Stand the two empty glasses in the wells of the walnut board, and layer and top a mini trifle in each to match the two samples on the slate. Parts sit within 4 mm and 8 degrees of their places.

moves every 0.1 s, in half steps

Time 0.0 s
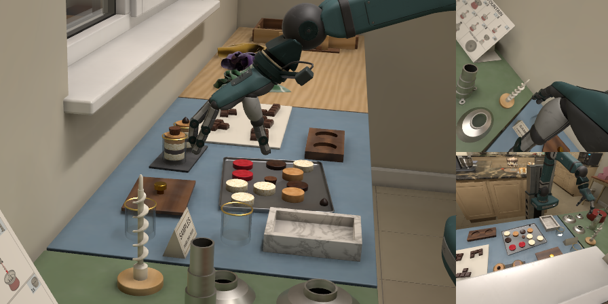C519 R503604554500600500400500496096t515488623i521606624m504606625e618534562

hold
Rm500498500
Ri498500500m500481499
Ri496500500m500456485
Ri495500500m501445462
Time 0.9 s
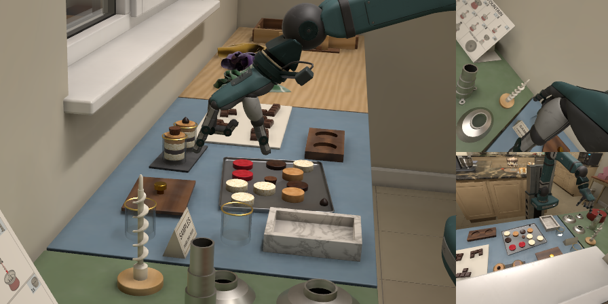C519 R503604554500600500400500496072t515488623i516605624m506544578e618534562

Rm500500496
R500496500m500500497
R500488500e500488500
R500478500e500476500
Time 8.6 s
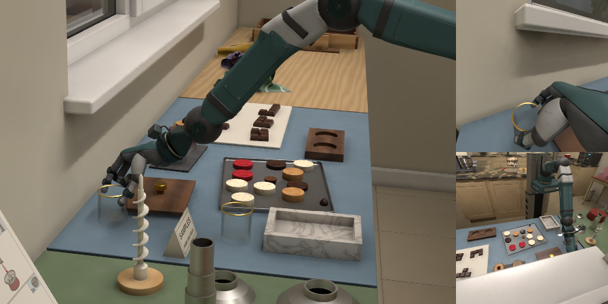C519 R446649606451580465442500582039t515510624i515584625m506544574e550546585

Rt500501500i501497500m500500499
Rt500507500i500492500m500500497
Rt500511499i500488499
Rm500500497
Rt501514499i501486499m500500497
Rm500500497
Rm500500497
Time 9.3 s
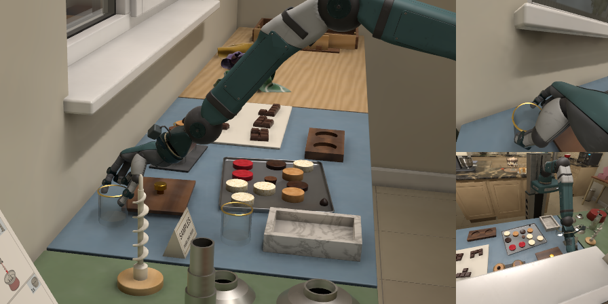C519 R446649606451580465442500582038t515510625i515582626m506544568e549546585

Rm500500497
hold
Rt500514499m500500497
R500496500
R500476500m500500497
R504452504
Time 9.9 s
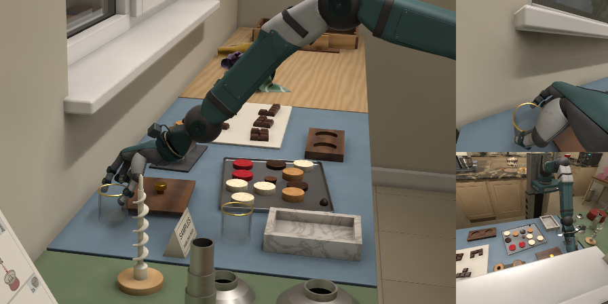C519 R446647606451580465442500582038t514510625i515582626m506544564e550544585

R521428519500504500500
R537418541500508500500
R560434568500512500500
R579460585500516500500
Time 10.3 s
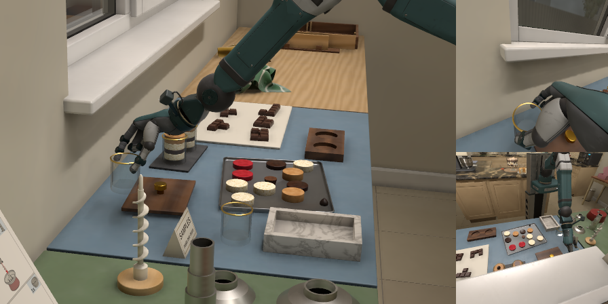C519 R453632615449580468447500585038t514510625i515582626m506544563e557530588

R589484595500520500500
R590496597500520498500
R590500599500520498500
R592498599500522500500
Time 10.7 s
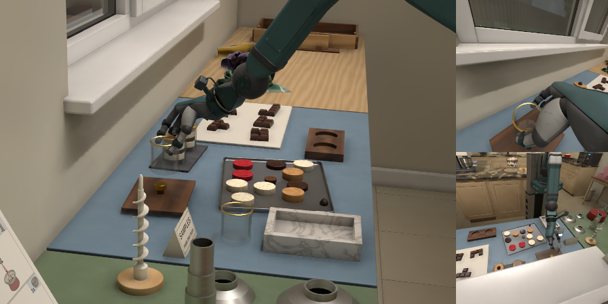C519 R472630636445580476460500592038t514510625i515582626m506544563e565522596

R594500601500522500500
R592500601500522500500
R592500599500522498500t502514499m500501500
R592500601500524498500
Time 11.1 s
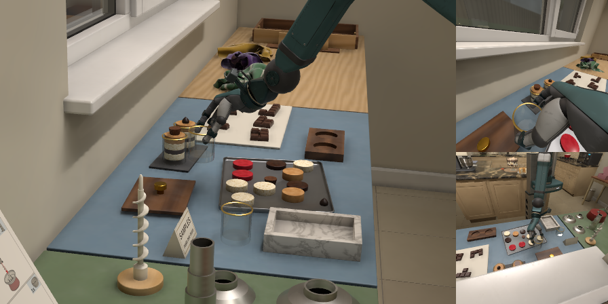C519 R491630657442580486476500597038t514510625i515582626m506544563e573519605

R592500601500524500500
R592500601500524500500
R592498599500522500500
R594498599502522500500
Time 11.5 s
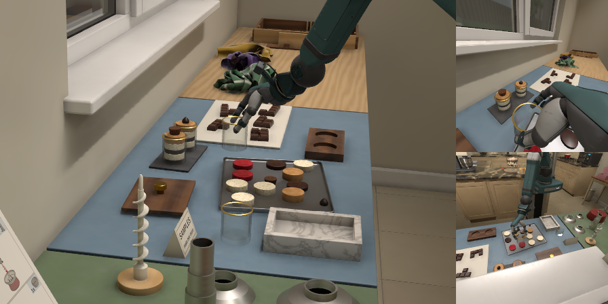C519 R510630678440580496493500600038t515510625i515582626m506545563e582519614

R594500599500522500500
R594500601500522500500
R594500599500522500500
R594498599500522500500
